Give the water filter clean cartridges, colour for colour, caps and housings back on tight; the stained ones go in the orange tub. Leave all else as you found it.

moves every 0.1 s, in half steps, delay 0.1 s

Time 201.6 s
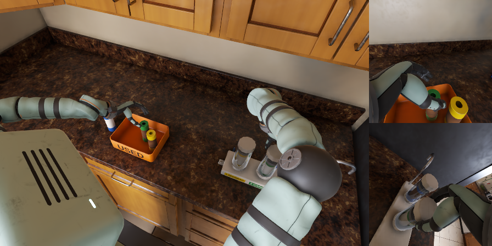C550 R575649341500600501575501434052t513506605i518571605m503571605e547579287 L459658384569570481474499404056t512496604i517427605m503426605e349619350

R496500501500458500500t500499500i500502500m500503500
R496500499500428500500t500494500i500505500m500506500
R495502497500402500500t500495500m500506500
R495500497500392500500t500497500i500503500m500503500
R496500499500390500500
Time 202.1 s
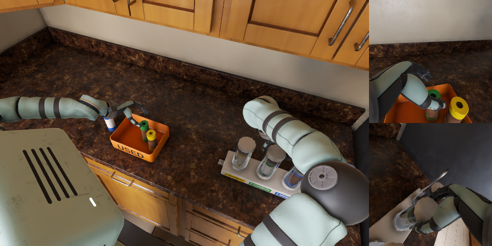C550 R575649341500600500598500481063t513501605i518576605m503577605e555578276 L459659385569570481474499404056t512496604i517427605m503426605e349619350

R496500499500390502500t500501500
R494502499500388502500
R496502499500388502500e543546412
R496500499500390502500
R496500499502392502500
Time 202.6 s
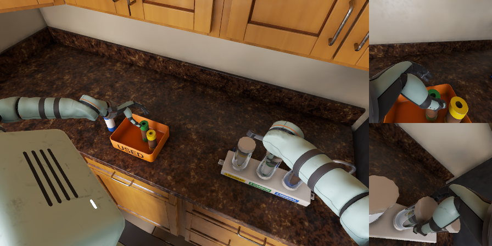C550 R574649341500600499565501576064t513501604i518577605m503578605e570587252 L459659384569570481474499404056t512496604i517427605m503426605e349619350

R498500498502392502500
R498502498502392502500
R498502498501390504500
R496500499501390504500
R494500501503388504500e505562572
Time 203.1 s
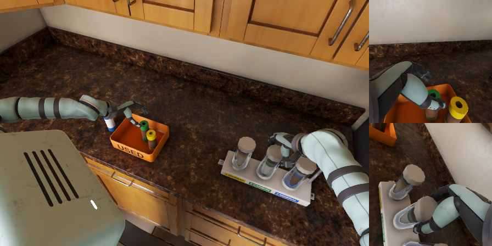C550 R575649340501600499468502595064t513501604i518577605m503578605e575598248 L459658384569570481474499403056t512496604i517427605m503426605e349619350

R494500499500394502500e495574590
R493502497500402500500e484582597
R495506497500428500500e480574584
R495506497498466500500
hold
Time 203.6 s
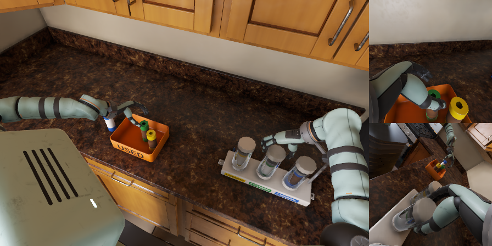C550 R575648340500600501405499532064t513501605i518577605m503578605e573615268 L459658385569570481474499403056t512496604i517427605m503426605e349619350

hold
R495502497
R496502499500502500500t500505500i500494500m500495500
R496502499500504500500e499510504
R495502497500506498500t500505500i500494500m500495500e500516502
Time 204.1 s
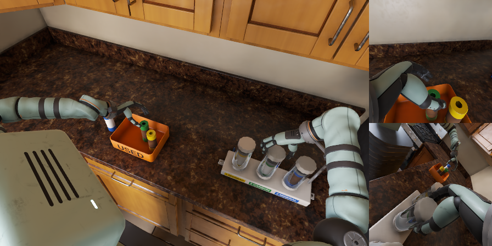C550 R575649340500600500404500529062t513502605i518576605m503577605e573616269 L459658384569570481474499404056t512496604i517427605m503426605e349619349

R495502497500508498500t499505500i500497500m500495500e500516500
R495500497500516500500t500506500i500495500m500498500
R495502497500532500500t501516499i500489500m500496500
R496502499500558498500t502526497i499483499m500493499
R496502499500588500500t503526496i499483498m500492499
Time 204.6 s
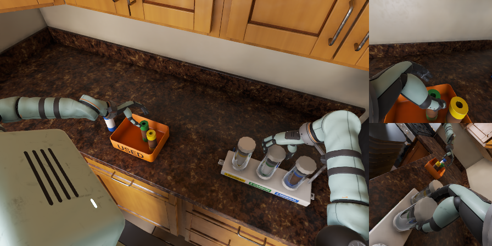C550 R575649340500600500410500543052t512507604i518571605m503572605e575619265 L459659384569570481474499404056t512496604i517427605m503426605e349619350

R496502499500606500500t503526495i499481497m500490498
R496502499500610498500t503524496i499482498m500491499
R496502501500610498500t503522497i499484498
R496502501500610500500t502518497i499486498m501493499
R496504499500610500500t502515498i499488499m501495499
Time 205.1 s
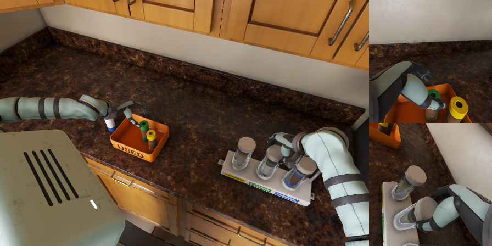C550 R575649340501600499482501598050t513508605i518571605m503571605e578613246 L459659384569570481474499404056t512496604i517427605m503426605e349619349

R496504499500610498500t501511499i499491499m501496499
R496502499500612498500t501508500i499492500m500497500
R498502500500612498500t501507500i499493500
R498502500498612498500t501508500i499492500
R496502499498612498500t501514499i499490499m500495499e472466579 Le516508514
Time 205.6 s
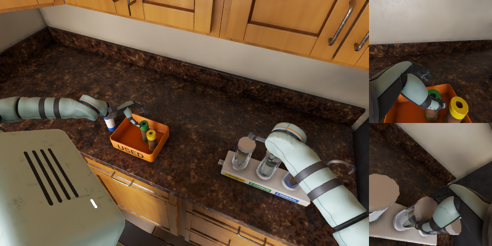C550 R575649341499600500576501564052t513507605i518571605m503571605e576606254 L459659384568570481474499403056t512496604i517427605m503426605e349619350

R496502499498612498500t501521498i499486499m500494499
R498502498498612498500t501522497i499485498m500493499
R495504497498600498500t501521497e443446575
R493504497496582499500t501520498i499487499m501494500e423420566
R495502497498572498500t501518498m501495499e409422566
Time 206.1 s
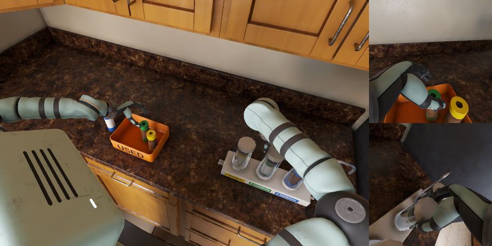C550 R575650341499600500595501468050t513507605i518570605m503571605e564593276 L459659384568570481474499403056t512496604i517427605m503426605e349619350

R498500498500562498500t500514499i499489500m501496500e416450557
R498498498502534498500t499513499i499490499
hold
R498500498500502500500t500515499i499489499m500495499
Rt501515499
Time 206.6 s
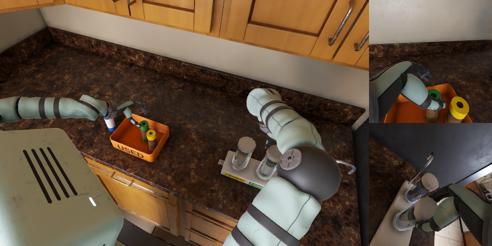C550 R575650341500600500574500432051t513507604i518571605m504571605e547580287 L459659385568570481474499404056t512496604i517427605m503426605e349619350

hold
R496500499500498500500t501510500i499493500m500497500
R496498499500492498500t500502500i500498500m500499500
R496498499500482498500t500499500i500501500m500501500
R494500499500466500500t500499500i500502500m500502500
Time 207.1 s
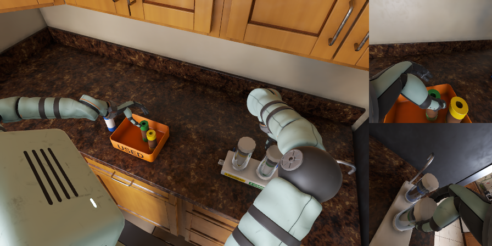C550 R575649341500600500576500435052t513506605i518571605m503571605e548579286 L459659384569570481474499404056t512496604i517427605m503426605e349619350

R494500499500444500500t500498500i500502500m500503500
R496500499498418500500t499498500i500502500m500503500
R496500499498400500500t499496500i500505500m500505500
R496502499500392502500t499497500
R496500499502390502500t500498500e568536405
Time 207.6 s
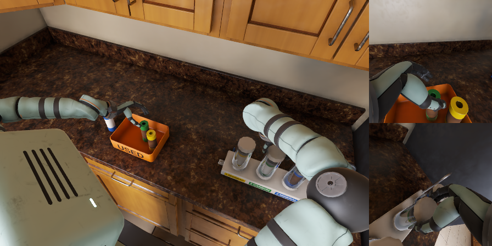C550 R575649341500600499600500500060t513502605i518575605m503576605e561580269 L459659384569570481474499404056t512496604i517427605m503426605e349619350

R496500499502392500500
R494502499500390500500
R496502499500390502500
R497502496500392502500
R497500496500394502500
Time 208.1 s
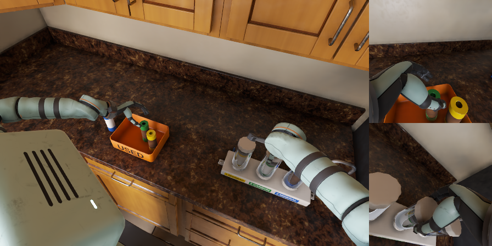C550 R574649341500600499559501581063t513501605i518577605m503577605e571589251 L459658384569570481474499404056t512496604i517427605m503426605e349619350

R498500498500394502500
R496500501503394504500
R496502501503392504500
R496502499501392504500
R494500499500392502500e500560577 Le516506514
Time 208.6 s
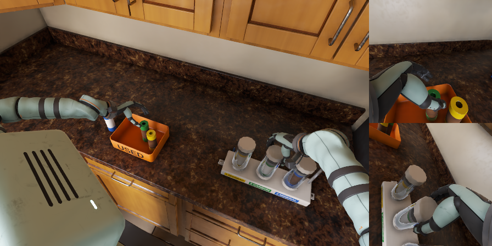C550 R575649340501600499462501593064t513501605i518577605m503577605e576599248 L459659384569570481474499403056t512496604i517427605m503426605e349619350

R494500499500396502500e492572592
R493502497500402502500e481584602
R495506497500436500500e481566576
R495508497498476500500
hold
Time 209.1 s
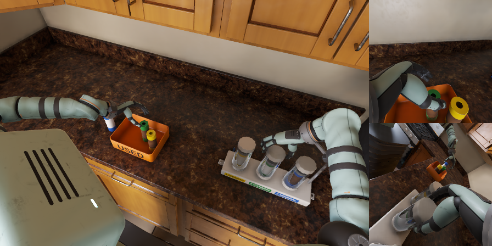C550 R575649340500600501405499531064t513501605i518577605m503577605e573616268 L459659385568570481474499403056t512496604i517427605m503426605e349619350

hold
R495502497
hold
hold
R495502497
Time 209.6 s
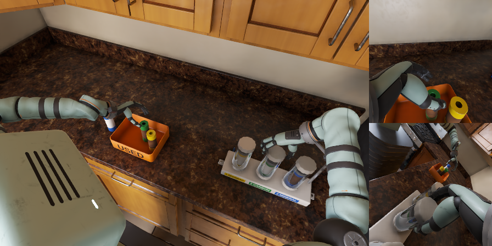C550 R575649340500600500404500529064t513501605i518577605m503577605e573617269 L459659384569570481474499404056t512496604i517427605m503426605e349619350

hold
hold
R494500499500502498500t500501500i499498500m500498500
R494500499500504498500t500504500i499495500m500495500e497514505
R493500497500506500500e498520502
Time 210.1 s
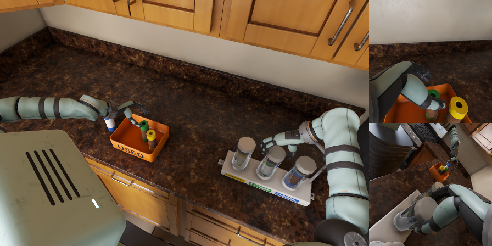C550 R575649340500600500405500530062t513501605i518577605m503577605e573617269 L459659384569570481474499404056t512496604i517427605m503426605e349619350

R495502497500512500500t500505500i500495500m500495500
R496502499500526500500t500504500i500496500m500496500
R496500499500542500500t500504500i501500500
R495502497500572498500t501509500i500494500
R496500499500598498500t502519498i500488499m500495499
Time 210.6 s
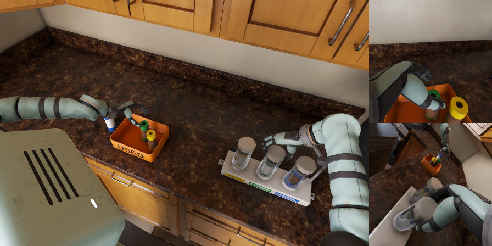C550 R575649340500600499416501555054t512505605i518572605m503571605e575619264 L459659384569570481474499404056t512496604i517427605m503426605e349618350

R496500499502608500500t503527496i499482498m501491498
R496502499502610500500
R496502499500610500500i499482498m500489498
R496502499500612500500t503522497i499484498m500490499
R496502501500612500500t502519498i499486499m500491499
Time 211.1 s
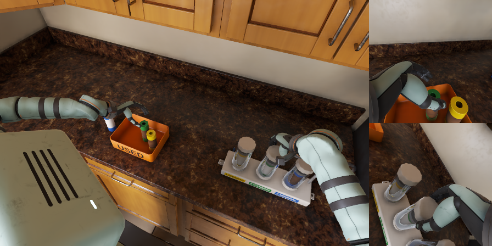C550 R575650340500600499503501600050t512508605i518571605m503571605e578613246 L459659384569570481474499403056t512496604i517427605m503426605e349618349

R496502501500612498500t502517498i499487499m500493499
R496502499500612498500t502514499i499489499
R496502499500612498500i499490499m500494499
R496502501500612498500t501513499
R496502499498612498500t501514499e464458580
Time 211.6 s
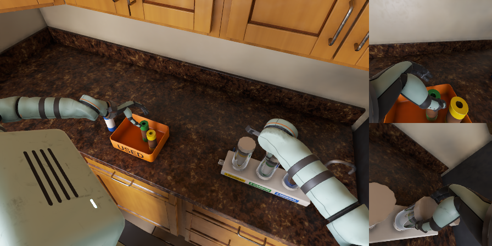C550 R575650341499600500593501538051t513507605i518571605m503571605e574604261 L459659384568570481474499404056t512496604i517427605m503426605e349618350

R496502499498612498500t501516498i500489499m501494499
R496500499498608498500
R494502499498592498500e434436571
R494504499498576498500e413416568
R497500496498570498500t501513499e407434567
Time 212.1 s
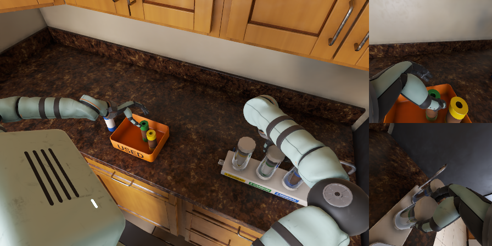C550 R575650341499600500590501455051t513507604i518571605m503571605e561591278 L459659384568570481474499404056t512496604i517427605m503426605e349619350

R498496498500548498500i499490500m500494500e435468548
R498496500502520498500t499512500i499491500m500495500
Rt500511500
Rt501512499
Rt502516499i499490499
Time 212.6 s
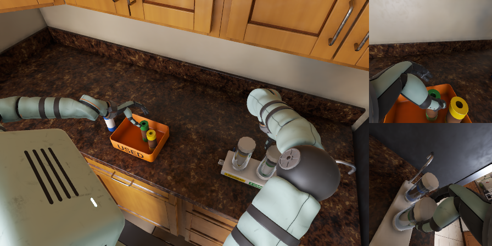C550 R575650340500600500573500432052t512506605i518570605m503570606e547580287 L459659384568570481474499404056t512496604i517427605m503426605e349619350

Rt502520498i499488499m500494499
hold
R496496499t502519498
Rt502518498i499489499
hold
Rt502517499
hold
Rt501511499i500493499m500496499
R494496499500494500500t500503500i500498500m500499500
R494496499500482500500t500499500i500501500m500501500
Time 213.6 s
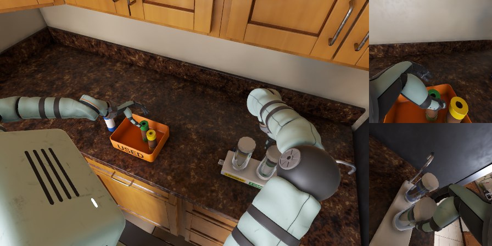C550 R575650341500600500574500433051t513506605i518571605m503570606e547580287 L459659384568570481474499404056t512496604i517427605m503426605e349618350

R496496499500464498500t500498500i500501500m500501500
R496498499500444498500t500498500i500502500m500502500
R494502499500420500500t500498500i500502500m500503500
R496502499500400502500t500496500i500505500m500506500
R496502499500392502500t500497500
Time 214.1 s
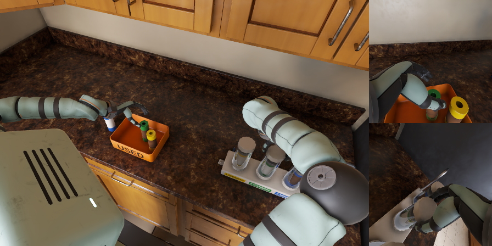C550 R575649341500600500598500480057t513504605i518574605m503574606e553578279 L459659384569570481474499404056t512496604i517427605m503426605e349618350

R496500499500392500500m501503500
R496500499500392500500
R494502499500390502500
R496502499500390502500e540546417
R497502496502392502500
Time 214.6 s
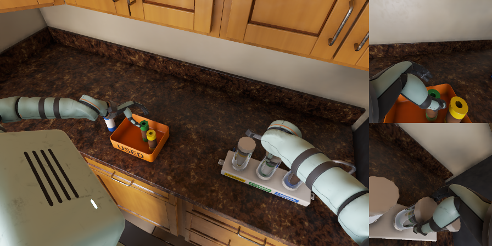C550 R574649341500600498567501574063t513501605i518577605m504577606e570587255 L459659384569570481474499404056t512496604i517427605m503426605e349619350

R495500497502394502500
R498502498500396502500
R498502500500394502500
R496502501501392504500
R494500499501390504500
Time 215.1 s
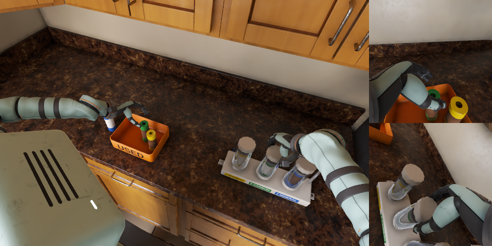C550 R575649340502600499472502596063t513501605i518577605m504577606e575597246 L459659384569570481474499403056t512496604i517427605m503426605e349619350

R494500499502390502500e503560572
R494500499502396502500e493572588
R493502497498404500500e483584600
R497506494498436500500
hold
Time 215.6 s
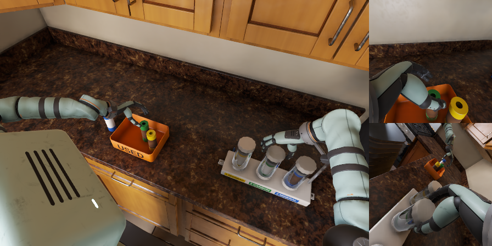C550 R575649340500600501405500531063t513501605i518577605m504577606e573616268 L459659385568570481474499403056t512496604i517427605m503426605e349619350

hold
R493502497500500498500
hold
Rt500501500i500498500m500499500
R496502499t500504500i500495500m500496500
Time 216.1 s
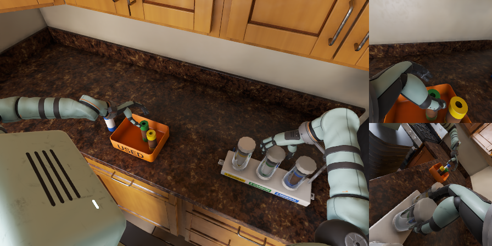C550 R575649340500600501404500529063t513501605i518577605m504577606e573616268 L459658384569570481474499404056t512496604i517427605m503426605e349619350

R496504499498504500500e495514509
R496504499498506500500t500505500i500495500m500495500e495520507
R495502497500510498500t499504500i500496500m500495500
R495502497500522498500t500502500i500499500m500499499
R496502499500538500500t501512500i500493500m500497499
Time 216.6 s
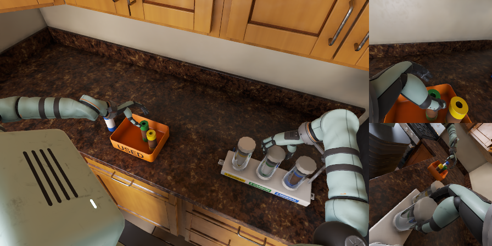C550 R575650340501600499408501538054t512505604i518572605m504572606e574618266 L459659384569570481474499404056t512496604i517427605m503426605e349618350

R496500499500566500500t502522498i500486499m500494499
R496500499500594500500t503527496i499483498m500492499
R496502499500608500500
R496502499500610498500t503527495i499481497m500491498
R494502499500610498500t503524496i499482498m500491499
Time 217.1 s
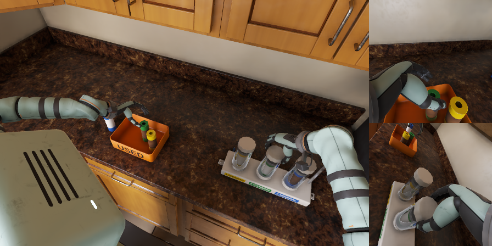C550 R575650340500600499458501591050t512508605i518571605m504571605e578616251 L459658384569570481474499404056t512496604i517427605m503426605e349618349

R494502501502610500500t503521497i499484498m500492499
R496502501500610500500t504519498i499486499m500493499
R496502499500612500500t504515498i500489499m500495499
R494502499500612498500t503513499i500490499
R494502501500612498500i500490499m500496499
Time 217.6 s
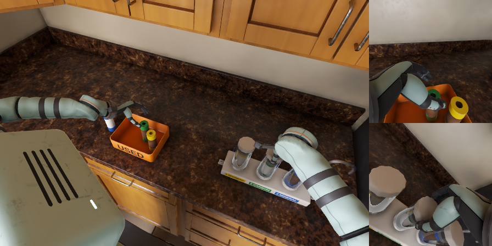C550 R575650341499600500558501581051t513507604i518571605m503571605e578608248 L459659384568570481474499404056t512496604i517427605m503426605e349618350

R496502501498612498500
R496502501498612498500t502514499i499489499e466464582
R496502501498610498500
R496500499498610498500t502516499m500495500
R494502499496596499500e437442576
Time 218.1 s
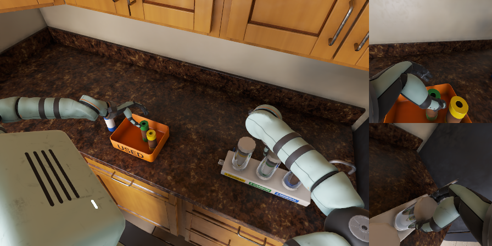C550 R575650341499600501600502490051t513507604i517571605m503571605e570599269 L459659384569570481474499403056t512496604i517427605m503426605e349619350

R494504499496578499500e417420569
R496502499498570498500t502515499i500488500e405428569
R498498500502554498500e427462554
R498496500502526498500
Rt501516498i499486498m501494499
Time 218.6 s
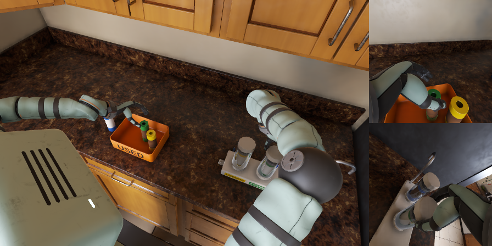C550 R575650341499600501574501433051t513508605i518572606m503571605e548581287 L459659384569570481474499404056t512496604i517427605m503426605e349618350

Rt501518498i499485498m501493499
Rt502520498
R496500501500498498500t501511500i500493500m500497500
R496500501500492498500t500501500i500501500m500501500
R496498499500478500500t500499500i500502500m500502500
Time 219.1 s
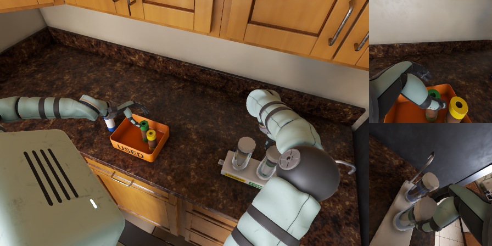C550 R575650341500600500574500433052t513507605i517571605m503571605e547580288 L459658384569570481474499404056t512496604i517427605m503426605e349618350

R496500499500460500500t500499500i500502500m500502500
R496500499500436500500t500498500i500502500m500502500
R496500499500410500500t500498500i500503500m500503500
R496500499500396500500t500496500i500503500m500505500
R496502499500392500500m500504500
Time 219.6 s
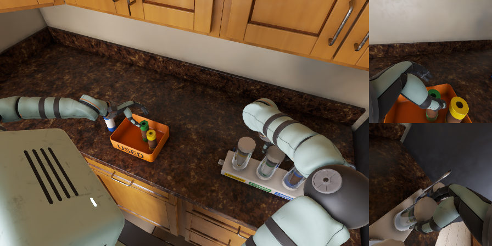C550 R575650341500600500600500497059t513503605i517575605m503575605e558579273 L459659384569570481474499404056t512496604i517427605m503426605e349618350

R496502499500392502500t500498500i500502500m500502500
R496500499500392502500
R496500499500390500500e547544410
R495502497500390502500
R495502497500392502500
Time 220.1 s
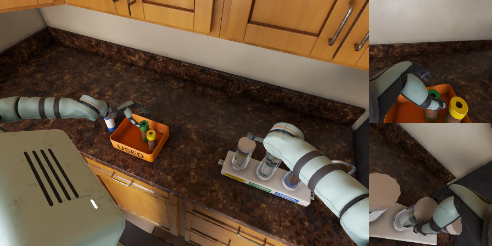C550 R574650341500600499562501579063t513502605i517577605m503577605e570587254 L459658384569570481474499404056t512496604i517427605m503426605e349618350

R496502499502394502500
R498500498502396502500
R498500498500394502500
R496502499501392504500
R494502501501390504500
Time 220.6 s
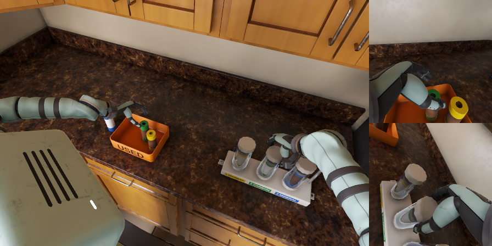C550 R575650340502600499466502594063t513502605i517577605m503577605e575597247 L459658384569570481474499403056t512496604i517427605m503426605e349618350

R494500501500390502500e498566581 Le516508514
R494500499500394502500e488578595
R495504497500412502500e480582592
R497506496500452500500
R495508495498486498500
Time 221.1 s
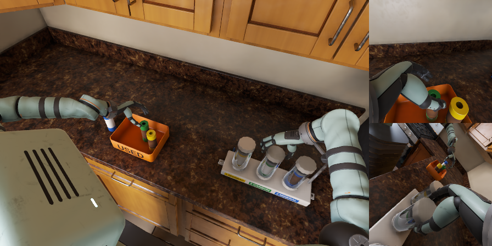C550 R575650341499600501405499531063t513502605i517577605m503577605e574614266 L459658385569570481474499403056t512496604i517427605m503426605e349618350

hold
hold
hold
hold
hold
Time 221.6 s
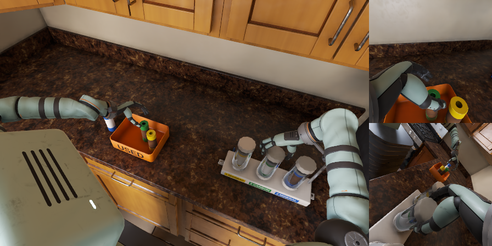C550 R575650340500600500404500529063t513502605i517577605m503577605e573616269 L459659384568570481474499404056t512496604i517427605m503426605e349618350

R495502497
R495502497
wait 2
Rt500503500i500496500m500496500e497514509
R496500499500504500500t500505500i500495500m500495500
R496500499500508500500m500495500
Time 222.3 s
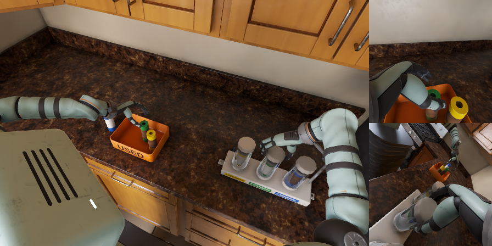C550 R575651340500600500404500530060t513503605i517575605m503575605e573617269 L459659384568570481474499404056t512496604i517427605m503426605e349618350

R495498497500510500500t500504500i500495500m500495500e501514496
R495500497500524500500t500502500i500499500m500499500
R495502497500544500500t500511500i500493500m500497500
R495500497500572500500t502522498i500487499m500494499
R496502499500598500500t502527496i500484498m500492498
